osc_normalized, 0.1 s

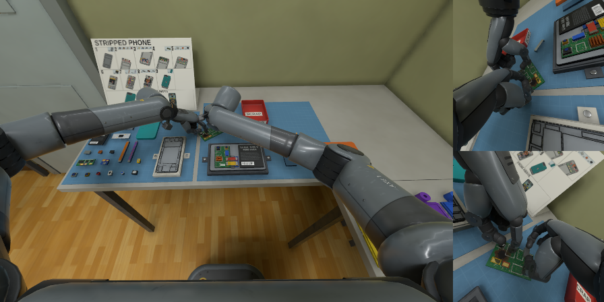R 673 55 825, 2 1 -100, 91 41 2, 5, tips 16 31 108, 25 61 109, 6 45 64, -13 42 57. L 628 141 816, -2 3 -100, -58 81 3, 0, tips 35 -77 95, 29 -110 121, 6 -40 65, -13 -38 59. Base. Head 0 52. Camera 124 -1 1339, 62 0 -78, -1 -100 0

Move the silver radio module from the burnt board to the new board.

[-0.001, 0.002, 0.000, 0.000, 0.000, 0.000, 1.00, 0.000, 0.000, 0.000, 0.000, 0.000, 0.000, 0.000, 0.000, 0.000, 0.000, 0.000, 0.000, 0.000, 0.000, 0.000, 0.000, 0.000, 0.000, 1.00, 0.000, 0.000, 0.000, 0.000, 0.000, 0.000, 0.000, 0.000, 0.000, 0.000, 0.000, 0.000, 0.000, 0.000, 0.000, 0.000, 0.000]
